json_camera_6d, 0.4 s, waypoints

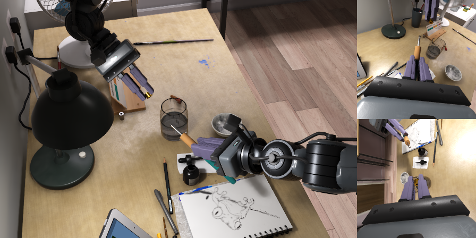R -79 -64 938, 63 74 25, -78 62 13, 14. L 48 61 859, -69 -7 72, 63 -55 55, 12. Base. Camera 799, -1 -70 -71
{"right": {"position": [-0.079, -0.064, 0.938], "rotation": [0.062, 0.277, -0.959, -0.776, 0.617, 0.128], "gripper": 0.014}, "left": {"position": [0.048, 0.061, 0.859], "rotation": [-0.365, -0.829, -0.423, 0.627, -0.555, 0.547], "gripper": 0.012}, "base": [0.000, 0.000, 0.000]}

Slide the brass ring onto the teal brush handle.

{"right": {"position": [-0.040, -0.013, 0.883], "rotation": [0.299, -0.148, -0.943, -0.667, 0.674, -0.318], "gripper": 0.000}, "left": {"position": [0.048, 0.061, 0.859], "rotation": [-0.365, -0.829, -0.423, 0.627, -0.555, 0.547], "gripper": 0.000}, "base": [0.000, 0.000, 0.000]}
